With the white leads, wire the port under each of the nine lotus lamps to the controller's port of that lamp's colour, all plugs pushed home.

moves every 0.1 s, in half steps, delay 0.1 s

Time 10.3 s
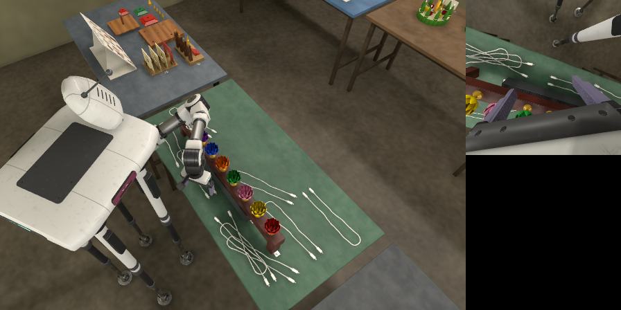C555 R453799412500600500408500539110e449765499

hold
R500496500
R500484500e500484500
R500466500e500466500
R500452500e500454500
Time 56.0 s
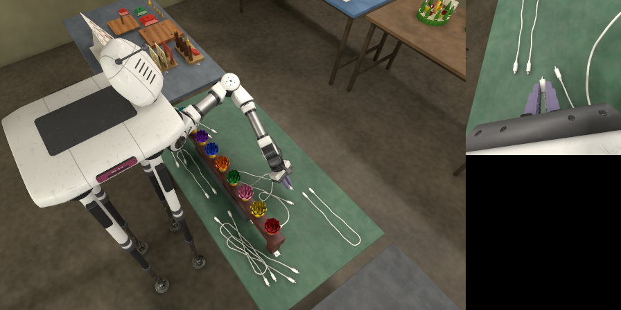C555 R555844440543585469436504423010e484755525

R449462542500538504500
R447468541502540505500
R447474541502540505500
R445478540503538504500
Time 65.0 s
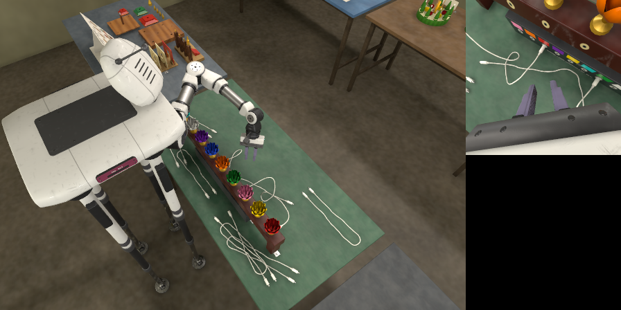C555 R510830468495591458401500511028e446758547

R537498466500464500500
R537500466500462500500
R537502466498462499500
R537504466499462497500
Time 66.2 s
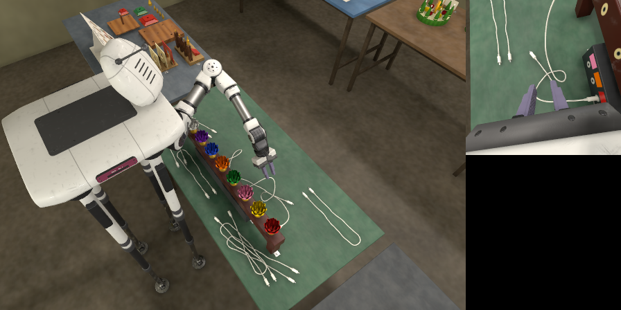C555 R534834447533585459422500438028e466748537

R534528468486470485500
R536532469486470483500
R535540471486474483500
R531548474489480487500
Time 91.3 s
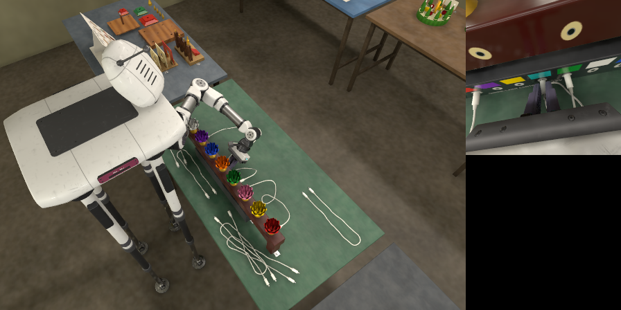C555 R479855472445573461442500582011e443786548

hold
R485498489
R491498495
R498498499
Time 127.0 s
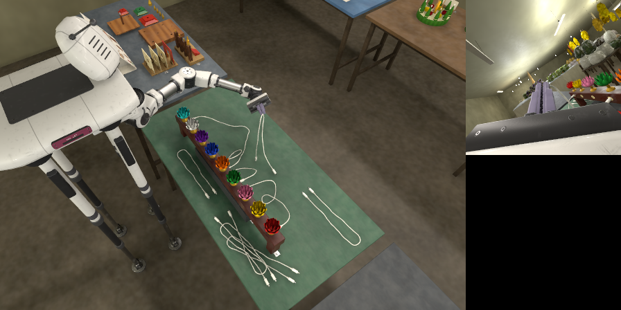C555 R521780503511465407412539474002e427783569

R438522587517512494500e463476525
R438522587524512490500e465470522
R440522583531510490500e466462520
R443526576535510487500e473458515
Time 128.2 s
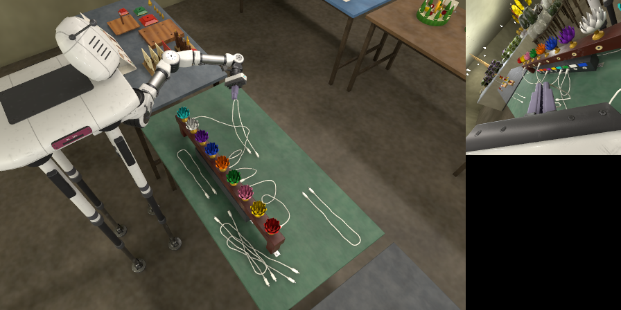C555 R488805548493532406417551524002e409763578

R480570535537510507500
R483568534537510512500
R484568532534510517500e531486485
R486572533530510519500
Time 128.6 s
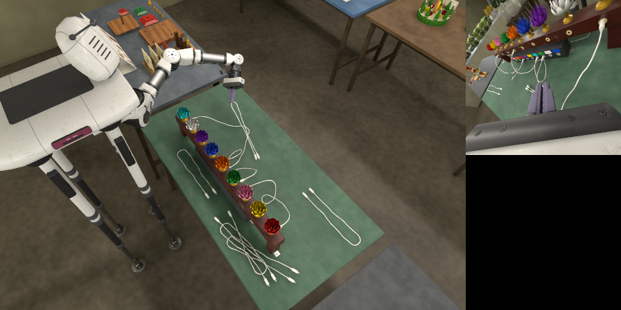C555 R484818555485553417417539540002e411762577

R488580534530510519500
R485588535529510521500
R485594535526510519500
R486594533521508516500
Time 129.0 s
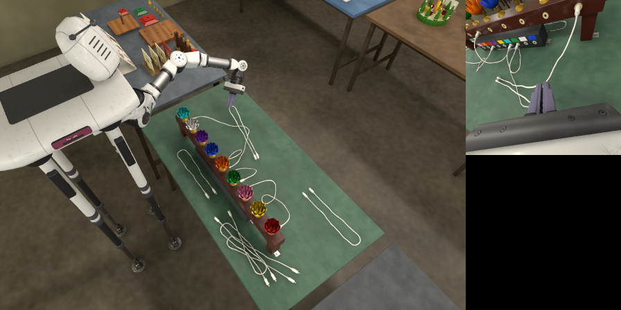C555 R480835563470566432416516552002e419764574

R488584530515506511500
R489572524510504506500
R491556516505504503500
R493544512503502502500
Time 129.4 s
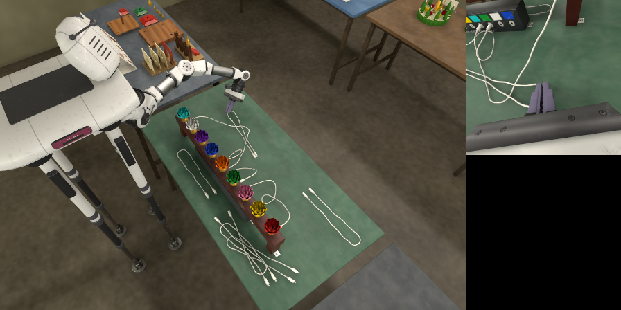C555 R477853569460570441418502557002e426775570

R495532509
R497522505
R498512503
R499506502
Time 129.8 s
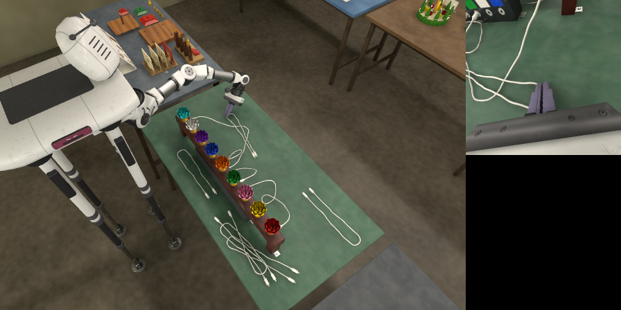C555 R476861571459571443419500558002e427781569

hold
hold
hold
hold
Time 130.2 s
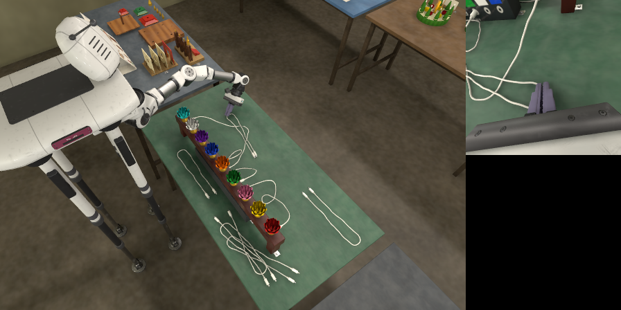C555 R476861571459571443419500558002e427781569

hold
hold
hold
hold
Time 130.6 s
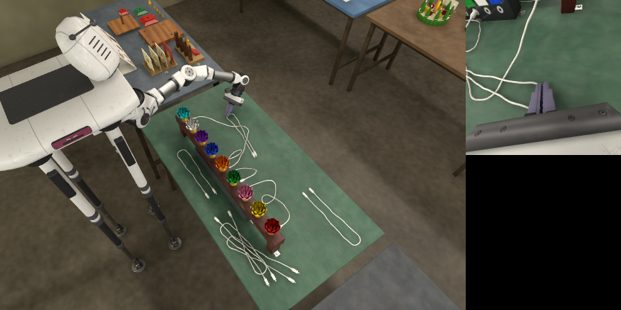C555 R476861571459571443419500558002e427781569

hold
hold
hold
R500500500500500500527
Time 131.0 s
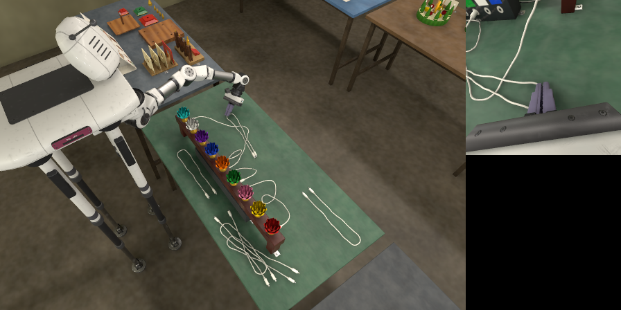C555 R476861571459571443419500558002e427781569

hold
hold
hold
hold
hold
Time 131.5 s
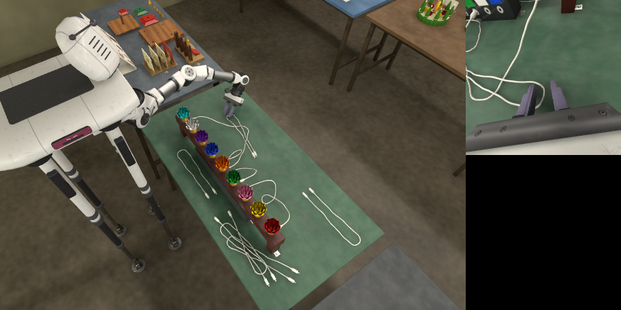C555 R476861571459571443419500558029e427781569

R500498500
R500488500
R503478499502498497500
R507466495507492492500
R511458492509484489500
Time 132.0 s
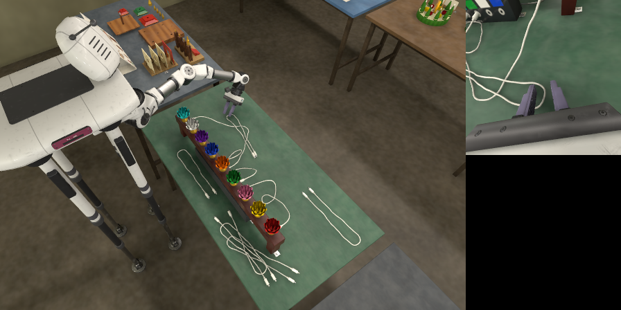C555 R477858571461572443418501557029e424776571

R517456491511478485500
R526452487511474485500
R537438484507468492500
R550426480501464498500
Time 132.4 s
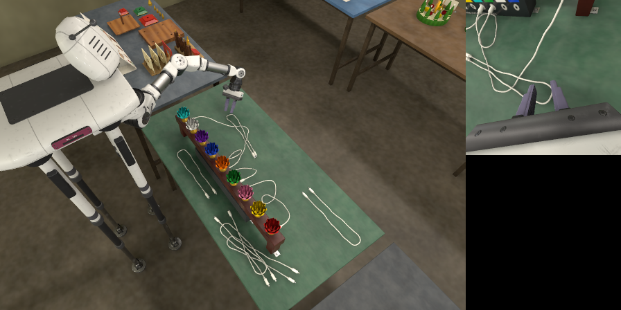C555 R480850569476579444411504545029e417767575

R563424473496464500500
R569430468494464499500
R569444459497464498500
R570458450497464496500e505470491
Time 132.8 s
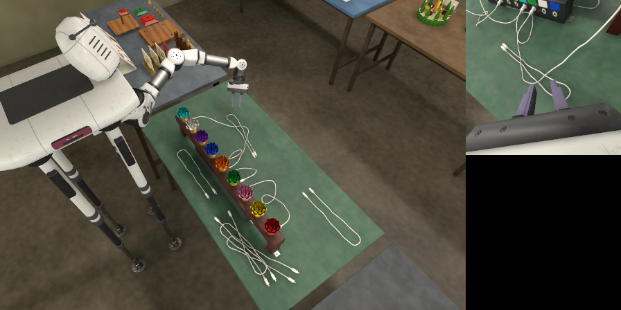C555 R495833563495579438402506516029e416758574

R571472439495464497500e508478491
R570488432494462499500e514490492
R565504424493462501500e514494492
R557520422491464500500e513500493
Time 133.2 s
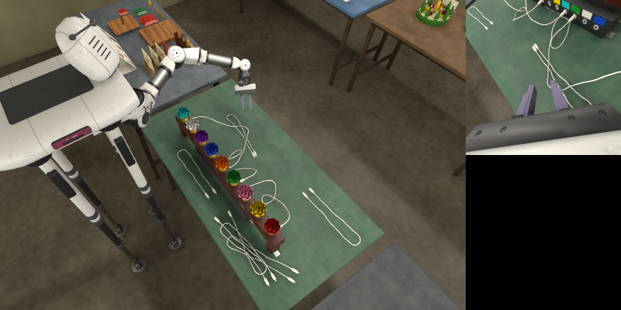C555 R510828549513577437401507489029e419755572

R548538419490464501500
R540552421492464502500
R530558430492466502500
R522558441492468502500
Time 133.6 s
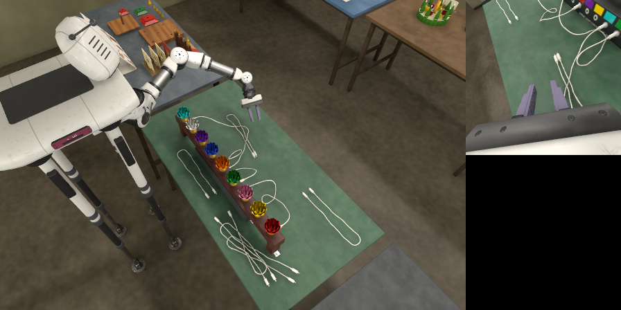C555 R520835535527573437406504465029e421756571

R513556452492472502500
R507550463495478502500
R505540475499486502500
R503532486499492502500
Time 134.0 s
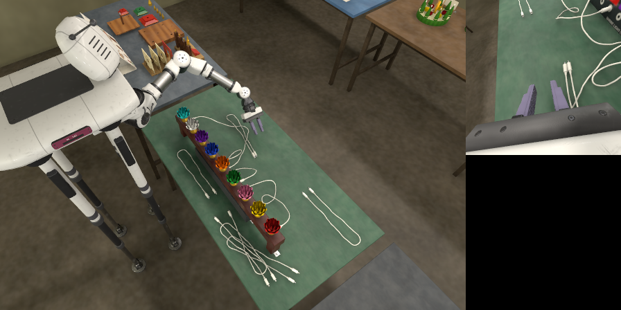C555 R523847524538570440415500447029e423761571

R502522492
R500514496
R499508497
R501504498
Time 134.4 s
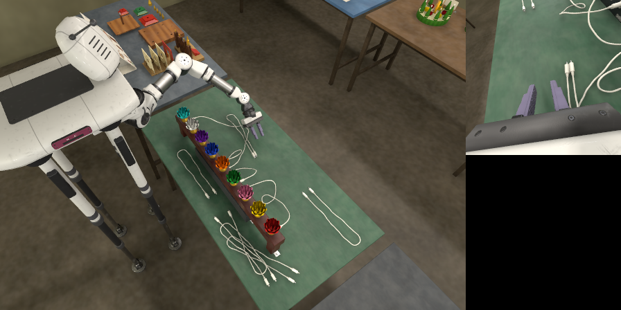C555 R524852521540570441417500444029e425764570

hold
hold
R498484499e499478497
R498466499e500466496
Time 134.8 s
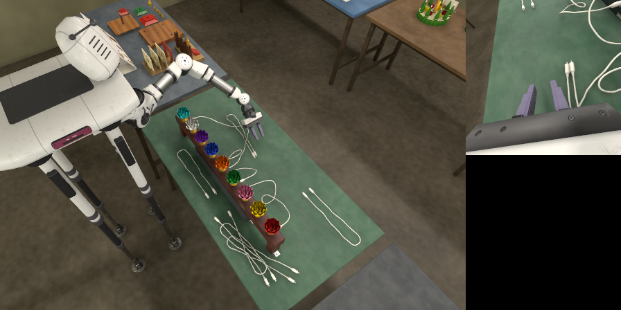C555 R524852521540570441417500444029e425764570

R498448499e492458498
R494434499500502500500e484452500
R480426491500508500500e476448502
R464434482503516499500e475456504
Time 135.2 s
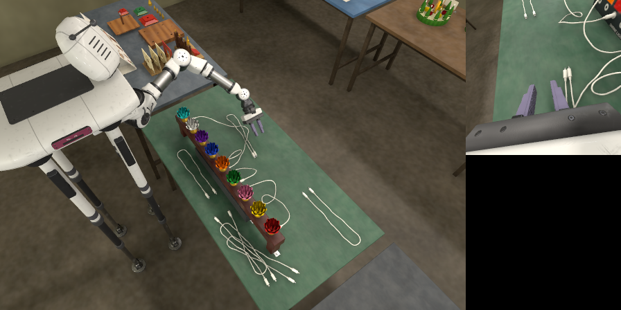C555 R523842521539570441417500444029e424755570

R450482474503524499500e479488509
R444536469500528500500e491524511
R457568471499522502500e504546509
R474570476499512502500e511546504
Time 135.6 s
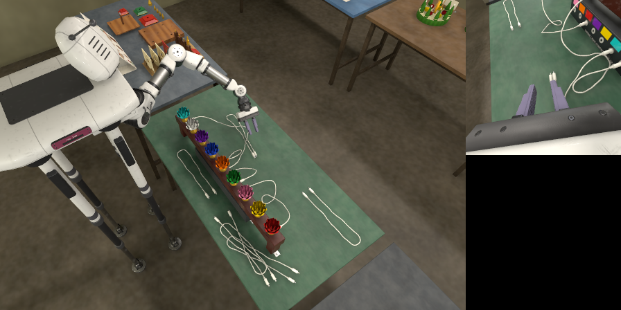C555 R514837516530571437409501458029e420752571

R487556481500506500500e514536499
R497540489e510526499
R501526494e508516498
R502516497e505510498
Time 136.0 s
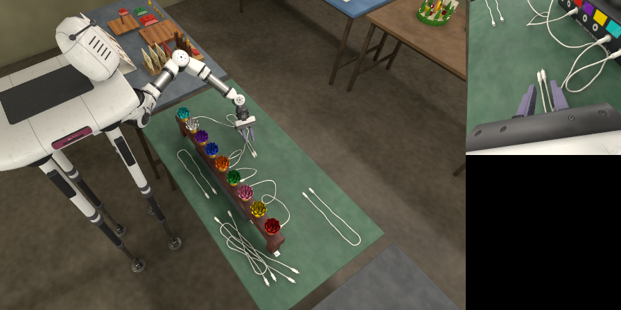C555 R510850512526571435407500463029e422760572

R501508498e503506499
R500504500e503504499
Re500500500
hold
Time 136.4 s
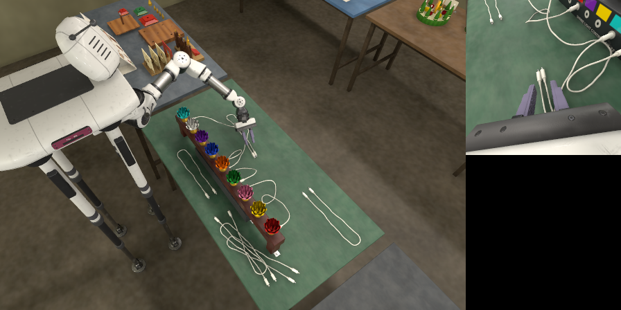C555 R510852511526571435407500463029e423762572

hold
R508504502500500500491
R513512505
R518526508
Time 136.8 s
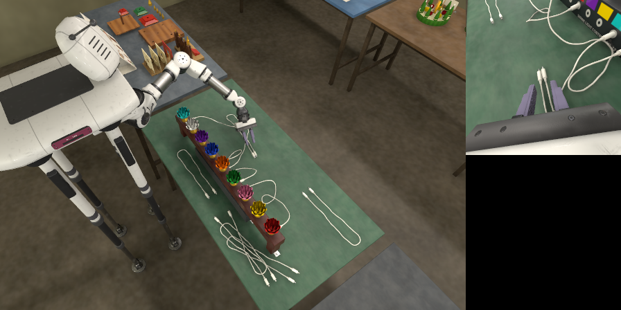C555 R511853511526571435407500463029e423762571

R520536509498500499500
R515538506
R508534502
R503524502
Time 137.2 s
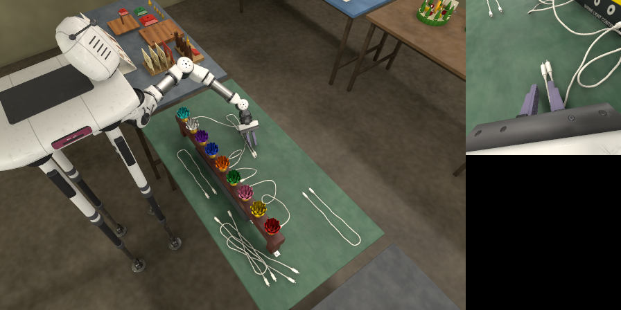C555 R515860513526570434407500464020e426770570

R501516503
R500510500
R500506500
R500506500500500500480
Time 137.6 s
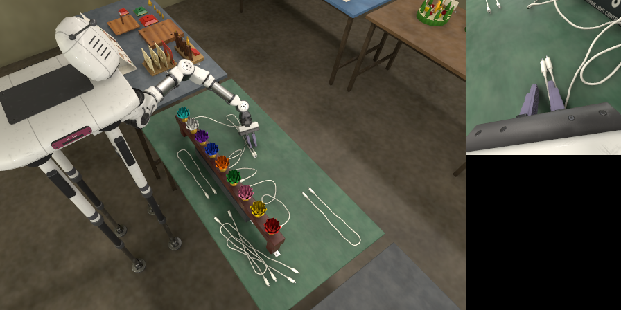C555 R515863513526570434407500463020e426773570

hold
hold
hold
hold
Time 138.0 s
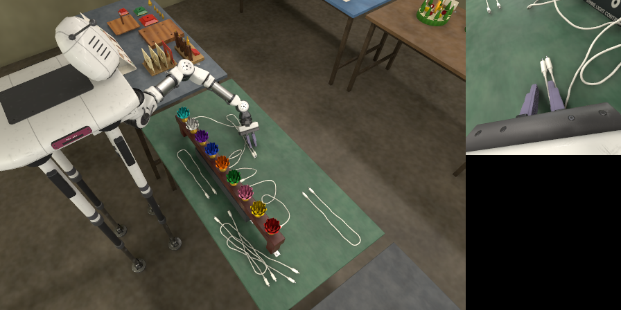C555 R515863513526570434407500464010e426773570

hold
hold
hold
R504504500
R508500502
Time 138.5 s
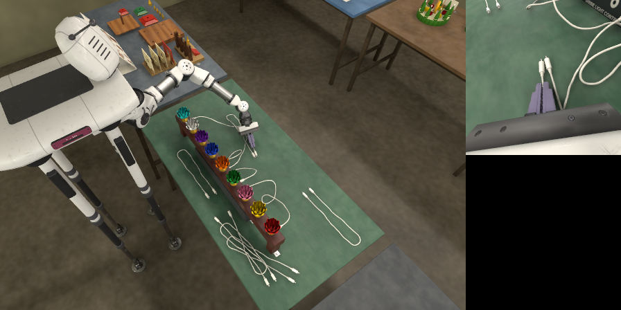C555 R514863513526570434407500464001e426773570

R516498504
R519496506
R519496506
R523498508e516498488
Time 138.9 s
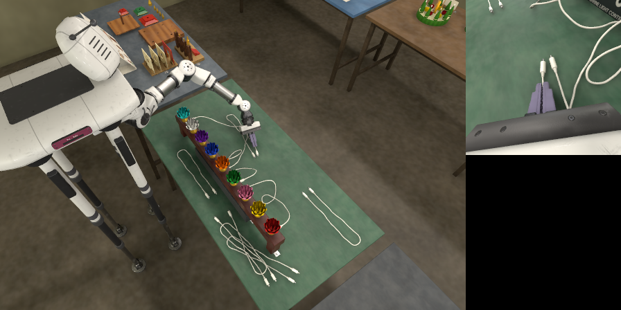C555 R518862514526570434407500464001e428774569

R519502506e518500489
R515504506
R510504503
R508502502
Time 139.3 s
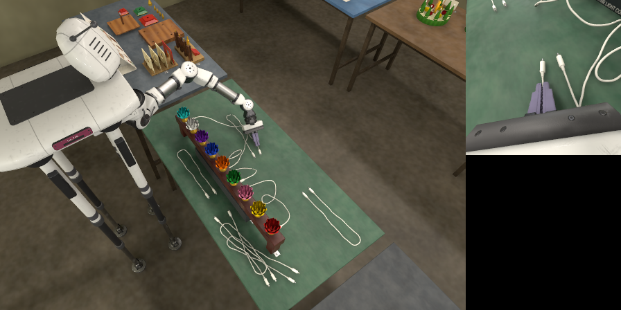C555 R521863516526570434407500464001e430774567

hold
hold
R500502500
hold
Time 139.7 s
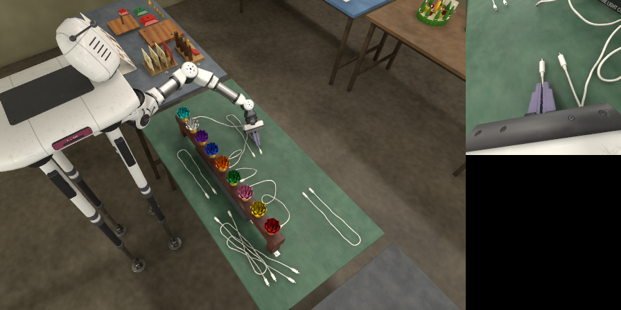C555 R522863516526570434407500464001e431774567

R500502500500500500527
hold
hold
hold
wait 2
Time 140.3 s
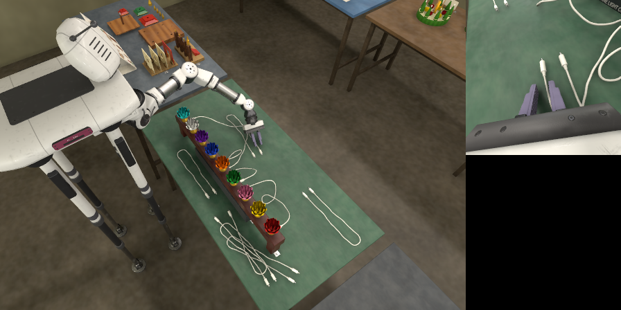C555 R522863516526570434407501463028e431775567

hold
R497494498
R494484499499500502500
R491474500499498502500
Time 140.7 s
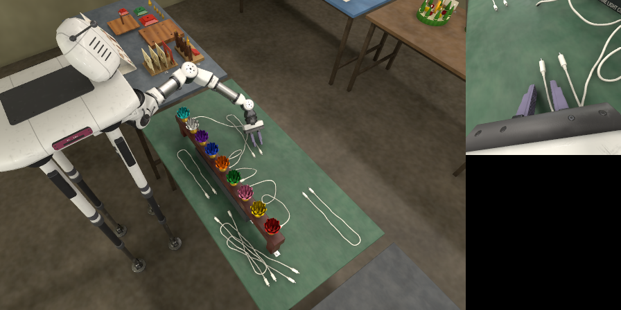C555 R521862516526570434407500464028e430773567

R486470497500496500500
R478470494500494500500
R469474494500492500500
R464480494500494500500
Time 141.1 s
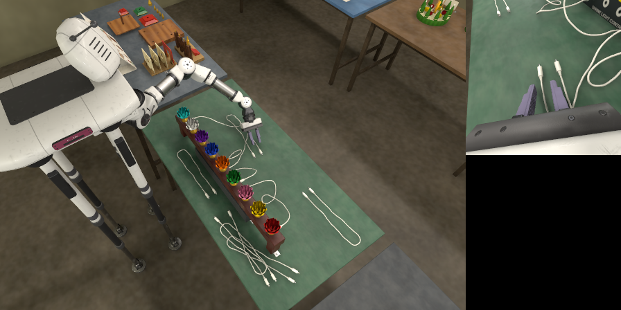C555 R519856515528570434408500461028e427768569

R464486494500496500500
R469490494
R475494495
R481496496
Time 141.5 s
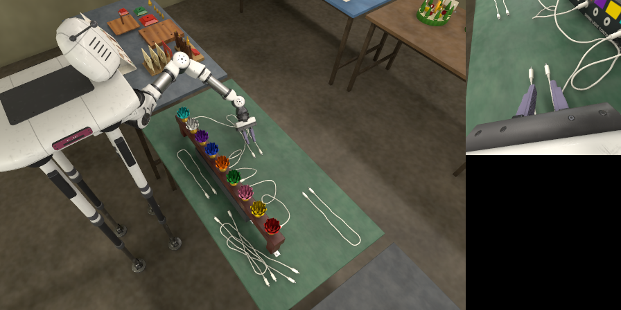C555 R511853514530570436410500457028e421763572

R488498498
R494500499
hold
hold
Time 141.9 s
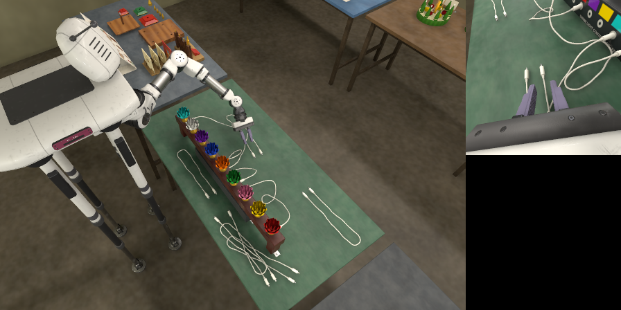C555 R508852513530570436409500458028e419761573

R500500500
hold
R502502497
R504504489
R510510478
R517518466
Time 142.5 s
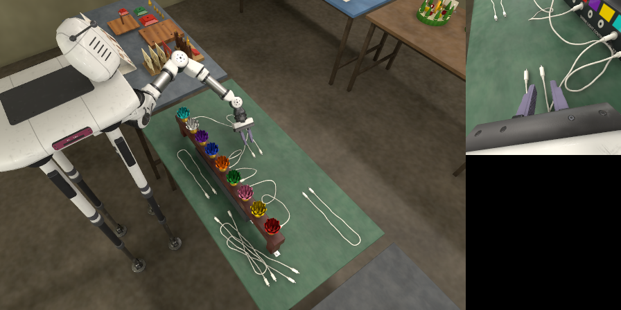C555 R509853511530570435409500458028e421762572

R518524460
R517528461502502501500e538514478
R515526469e531514481
R511524476e521514487
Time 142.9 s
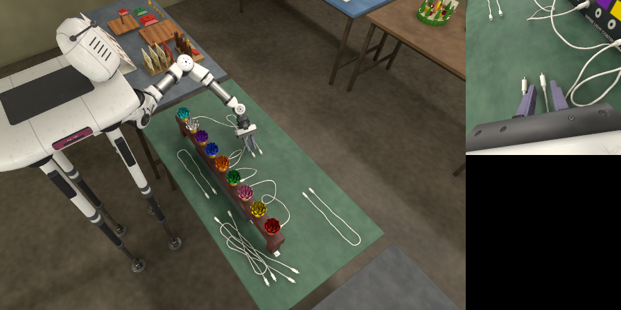C555 R513858504529571436409499459028e427765569

R506520485e514514492
R503516490e511508492
R503512495
R502506497
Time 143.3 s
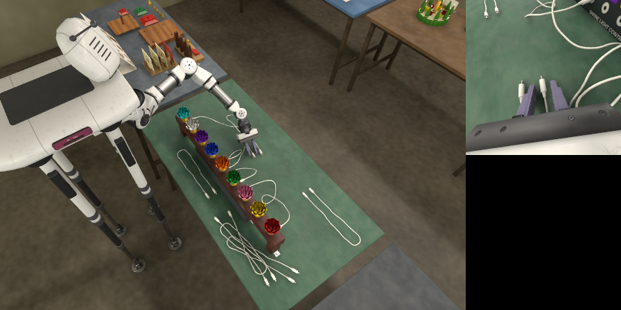C555 R514863500529571436409500459028e431768567

hold
hold
R500502500500500500471
hold
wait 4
